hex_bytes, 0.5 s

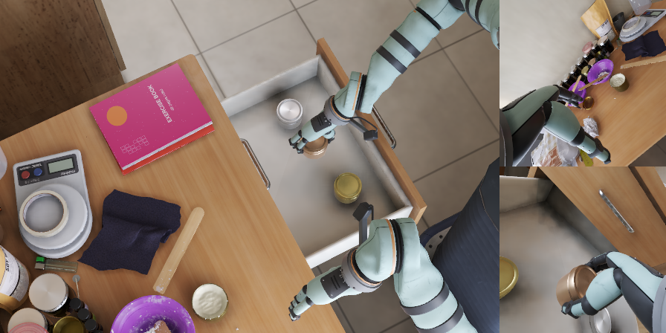R 89 1698 687, 0 100 0, -96 0 -30, 51, tips 13 6 105, 18 69 105, 3 70 105. L 75 1300 268, 1 100 0, 89 -1 45, 81, tips 13 10 103, 18 -89 104, 3 -89 105. Camera 1791, -3 94 35, 100 3 0

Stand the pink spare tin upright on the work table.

96C9D42C18008008008CA7FF80C800800800800800800800800800800800800800000800800800800800800800800800
